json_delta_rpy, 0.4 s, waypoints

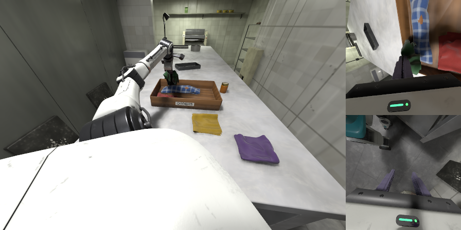R 320 -275 130, 0 0 -100, 100 0 0, 61. L 354 918 170, 29 64 -71, -30 -65 -70, 3. Base. Head 72 38. Camera 97 82 443, 24 75 -62, 95 -31 0

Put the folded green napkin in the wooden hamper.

{"right": {"position": {"x": -0.2, "y": -0.2, "z": -0.5}, "rotation": {"roll": -0.1, "pitch": 0.0, "yaw": 0.0}}, "left": {"position": {"x": -51.4, "y": -106.5, "z": -84.0}, "rotation": {"roll": -24.4, "pitch": 11.0, "yaw": -2.6}, "grip": 0.04}}
